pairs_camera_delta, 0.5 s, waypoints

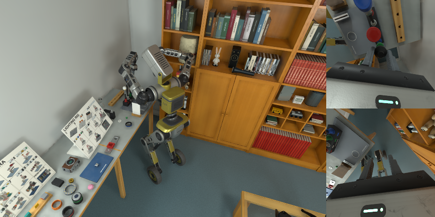R -24 -381 1953, -3 79 62, 82 -33 47, 42. L -315 -329 1931, -17 84 52, -66 -49 58, 34. Base. Camera 1227, 3 -78 -62

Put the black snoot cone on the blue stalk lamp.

L: position x=-1 y=+26 z=+20 rotation rx=+0.2 ry=+0.1 rz=+0.0 grip=-10 | base forward=+0 left=+0 turn_left=+0.0
